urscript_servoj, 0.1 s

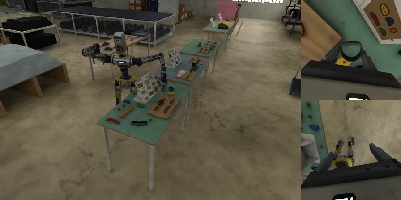R joints 128 47 -85 102 -55 115 -117, 348 -205 450, 0 0 -100, 0 -100 0, 110. L joints 56 116 -96 103 -82 51 -91, 165 583 65, 0 0 -100, -96 -28 0, 64. Torso joints 486. Base. Camera 2352 762 1313, -83 -14 -54, -17 99 1
servoj([2.2425, 0.8248, -1.4876, 1.7725, -0.9615, 2.0094, -2.0337]) # right
rq_move(0) # right
servoj([0.9827, 2.0323, -1.6777, 1.7996, -1.4346, 0.8967, -1.5818]) # left
rq_move(106) # left
set_torso([0.486])
set_base([0.000, 0.000, 0.0000])

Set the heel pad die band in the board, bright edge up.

servoj([2.2417, 0.8256, -1.4878, 1.7745, -0.9618, 2.0081, -2.0333]) # right
servoj([0.9710, 1.9438, -1.6010, 1.7280, -1.4289, 0.9568, -1.0963]) # left
rq_move(129) # left
set_torso([0.487])
set_base([0.000, 0.000, -0.0003])
